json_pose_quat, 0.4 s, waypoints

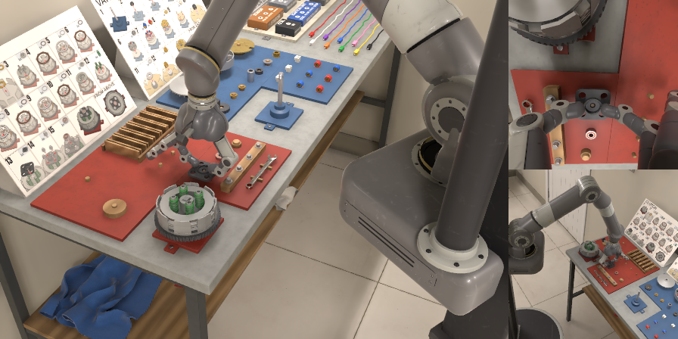R 578 173 32, 3 2 -100, 88 48 3, 24, tips 0 -26 158, 30 123 158, 0 22 160, -30 123 158. Base. Camera -366 689 862, 65 -45 -61, -57 -82 1
{"arm": {"position": [0.578, 0.173, 0.032], "rotation": [0.006, 0.511, 0.860, 0.017], "gripper": 0.024, "thumb": [0.000, -0.026, 0.158], "index": [0.030, 0.123, 0.158], "middle": [0.000, 0.022, 0.160], "ring": [-0.030, 0.123, 0.158]}, "base": [0.000, 0.000, 0.000]}

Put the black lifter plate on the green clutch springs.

{"arm": {"position": [0.578, 0.173, 0.038], "gripper": 0.009, "thumb": [0.000, -0.023, 0.157], "index": [0.030, 0.114, 0.166], "middle": [0.000, 0.017, 0.158], "ring": [-0.030, 0.114, 0.165]}}
